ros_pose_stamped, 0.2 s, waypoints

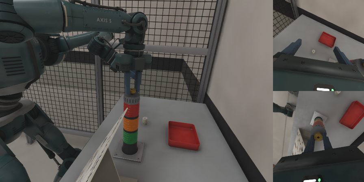R 559 -25 1033, 0 0 -100, 79 62 0, 27. L 532 160 1037, 78 25 -58, 30 -95 -1, 110. Base. Camera 656 -506 1217, -16 92 -36, 98 19 5
right_pose: {position: {x: 0.5586, y: -0.0248, z: 1.0331}, orientation: {x: 0.437, y: 0.899, z: 0.000, w: 0.001}}
right_gripper: {position: 0.0268}
left_pose: {position: {x: 0.5323, y: 0.1598, z: 1.0368}, orientation: {x: -0.878, y: -0.131, z: -0.455, w: 0.073}}
left_gripper: {position: 0.1100}
base: {forward: 0.0000, left: 0.0000, turn_left: 0.000}

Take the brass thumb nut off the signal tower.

right_pose: {position: {x: 0.5574, y: -0.0240, z: 1.0341}, orientation: {x: 0.211, y: 0.978, z: 0.000, w: 0.001}}
right_gripper: {position: 0.0000}
left_pose: {position: {x: 0.5318, y: 0.1597, z: 1.0367}, orientation: {x: -0.878, y: -0.131, z: -0.455, w: 0.073}}
base: {forward: -0.0001, left: 0.0001, turn_left: 0.000}
